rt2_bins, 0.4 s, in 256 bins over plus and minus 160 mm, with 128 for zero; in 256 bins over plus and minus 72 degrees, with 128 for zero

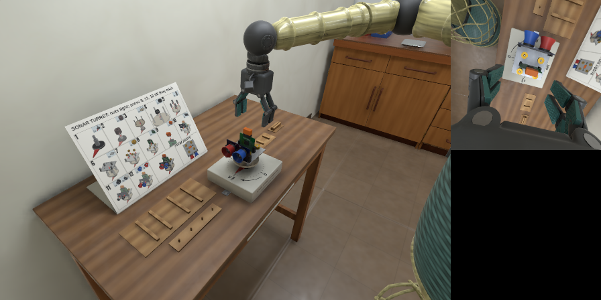R 679 -1 246, 1 0 -100, 96 27 1, 88. Base. Camera 137 490 648, 66 -46 -59, -58 -82 0

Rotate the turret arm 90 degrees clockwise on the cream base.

0 98 119 171 128 128 128 54 128 128 128
